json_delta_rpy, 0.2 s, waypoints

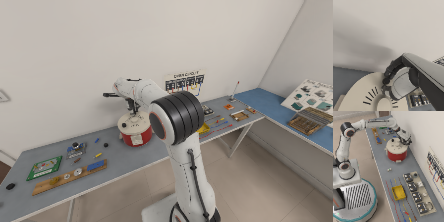R 710 97 175, -1 1 -100, 91 -40 -1, 32, tips 22 40 176, 34 93 178, 9 93 177, -14 57 94, -30 55 85. Camera 21 124 682, 73 -30 -61, -38 -92 0

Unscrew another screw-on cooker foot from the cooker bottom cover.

{"arm": {"position": {"x": 1.2, "y": 0.2, "z": 0.5}, "rotation": {"roll": -1.1, "pitch": 0.0, "yaw": -18.6}, "thumb": {"thumb_x": -0.1, "thumb_y": -0.4, "thumb_z": 0.1}, "index": {"index_x": 0.1, "index_y": 0.2, "index_z": 0.0}, "middle": {"middle_x": -0.5, "middle_y": 0.2, "middle_z": 0.0}, "ring": {"ring_x": -0.1, "ring_y": 0.0, "ring_z": -0.2}, "little": {"little_x": 0.1, "little_y": 0.2, "little_z": -0.6}}}
